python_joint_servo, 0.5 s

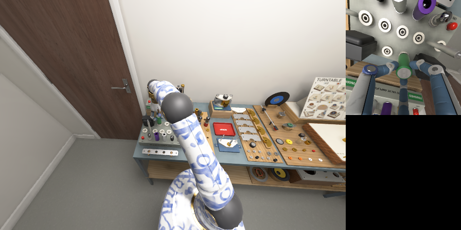R joints -39 44 -15 75 11 63 -55, 543 283 1005, 0 0 -100, 20 98 0, 28, tips 0 -20 145, 19 12 145, -19 12 146. Torso joints 590. Base. Head 3 48. Camera 19 156 1613, 67 4 -74, 5 -100 0
arm.servo_j([-0.688, 0.760, -0.259, 1.303, 0.196, 1.101, -0.960])
arm.gripper.move(0.028)
arm.move_thumb(0.000, -0.020, 0.145)
arm.move_index(0.019, 0.012, 0.145)
arm.move_middle(-0.019, 0.012, 0.146)
torso.move(0.590)
base.move(0.000, 0.000, 0.000)
head.move(0.055, 0.837)

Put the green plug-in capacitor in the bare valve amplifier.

arm.servo_j([-0.682, 0.791, -0.250, 1.320, 0.200, 1.054, -0.963])
arm.gripper.move(0.012)
arm.move_thumb(0.000, 0.006, 0.130)
arm.move_index(-0.014, -0.007, 0.122)
arm.move_middle(0.013, -0.008, 0.122)
